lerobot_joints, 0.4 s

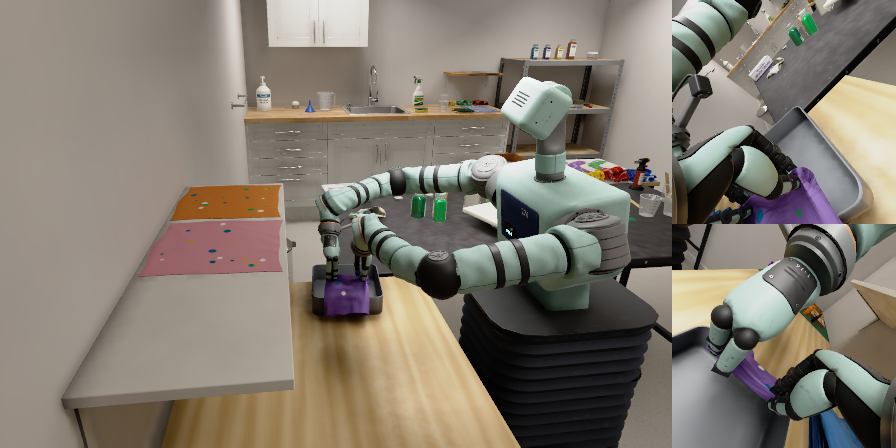R joints 69 56 -56 86 123 -71 -26, 552 -151 884, 1 2 -100, 17 98 2, 0, tips 13 30 105, 19 42 106, 4 43 106. L joints 88 19 -73 79 103 -62 5, 469 -147 881, 0 3 -100, -6 100 3, 0, tips 12 -28 105, 17 -40 105, 3 -41 105. Torso joints 211. Base. Camera 673 964 1504, -11 -92 -38, -99 11 0
{"right_j1.pos": 68.6, "right_j2.pos": 55.8, "right_j3.pos": -56.4, "right_j4.pos": 86.0, "right_j5.pos": 123.3, "right_j6.pos": -70.9, "right_j7.pos": -25.6, "right_grip.pos": 0, "right_thumb_x.pos": 13.1, "right_thumb_y.pos": 30.0, "right_thumb_z.pos": 105.2, "right_index_x.pos": 19.2, "right_index_y.pos": 42.1, "right_index_z.pos": 105.5, "right_middle_x.pos": 4.1, "right_middle_y.pos": 43.0, "right_middle_z.pos": 105.7, "left_j1.pos": 87.8, "left_j2.pos": 19.0, "left_j3.pos": -72.7, "left_j4.pos": 78.9, "left_j5.pos": 102.8, "left_j6.pos": -61.6, "left_j7.pos": 4.5, "left_grip.pos": 0, "left_thumb_x.pos": 11.5, "left_thumb_y.pos": -28.3, "left_thumb_z.pos": 104.7, "left_index_x.pos": 17.4, "left_index_y.pos": -40.0, "left_index_z.pos": 104.8, "left_middle_x.pos": 3.0, "left_middle_y.pos": -41.2, "left_middle_z.pos": 105.0, "t1.pos": 210.7, "forward.pos": 0.0, "left.pos": 0.0, "turn_left.pos": 0.0}

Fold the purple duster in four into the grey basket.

{"right_j1.pos": 63.4, "right_j2.pos": 59.2, "right_j3.pos": -54.7, "right_j4.pos": 84.8, "right_j5.pos": 127.1, "right_j6.pos": -68.6, "right_j7.pos": -34.8, "right_grip.pos": 0, "right_thumb_x.pos": 15.2, "right_thumb_y.pos": 54.4, "right_thumb_z.pos": 95.1, "right_index_x.pos": 15.8, "right_index_y.pos": 27.7, "right_index_z.pos": 98.7, "right_middle_x.pos": 4.4, "right_middle_y.pos": 35.3, "right_middle_z.pos": 101.6, "left_j1.pos": 88.8, "left_j2.pos": 10.0, "left_j3.pos": -73.9, "left_j4.pos": 68.3, "left_j5.pos": 102.5, "left_j6.pos": -62.0, "left_j7.pos": 2.6, "left_grip.pos": 0, "left_thumb_x.pos": 14.9, "left_thumb_y.pos": -50.6, "left_thumb_z.pos": 96.1, "left_index_x.pos": 15.9, "left_index_y.pos": -26.1, "left_index_z.pos": 97.8, "left_middle_x.pos": 3.6, "left_middle_y.pos": -34.7, "left_middle_z.pos": 101.3, "t1.pos": 209.8, "forward.pos": 0.0, "left.pos": 0.0, "turn_left.pos": 0.0}
